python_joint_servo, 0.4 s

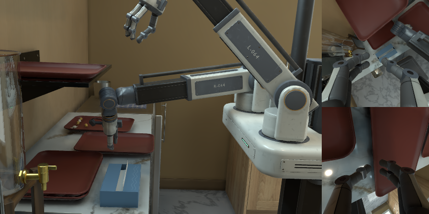R joints -12 82 173 -26 -89 104, 623 -156 69, -1 -46 -89, 0 -89 46, 17, tips 0 -18 145, 12 17 147, -12 17 147. L joints -12 136 99 -7 -109 58, 520 104 519, 46 3 -89, -56 -76 -32, 26, tips 0 23 146, 12 -21 146, -12 -20 147. Torso joints 715. Camera 463 1112 537, -3 -97 -23, -100 2 4
right.servo_j([-0.215, 1.440, 0.173, -0.460, -1.558, 1.821])
right.gripper.move(0.017)
right.move_thumb(0.000, -0.018, 0.145)
right.move_index(0.012, 0.017, 0.147)
right.move_middle(-0.012, 0.017, 0.147)
left.servo_j([-0.201, 2.367, 0.099, -0.127, -1.898, 1.010])
left.gripper.move(0.026)
left.move_thumb(0.000, 0.023, 0.146)
left.move_index(0.012, -0.021, 0.146)
left.move_middle(-0.012, -0.020, 0.147)
torso.move(0.715)

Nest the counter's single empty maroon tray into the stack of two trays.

right.servo_j([-0.215, 1.428, 0.181, -0.458, -1.553, 1.834])
right.gripper.move(0.018)
right.move_index(0.012, 0.017, 0.146)
right.move_middle(-0.012, 0.017, 0.146)
left.move_thumb(0.000, 0.023, 0.145)
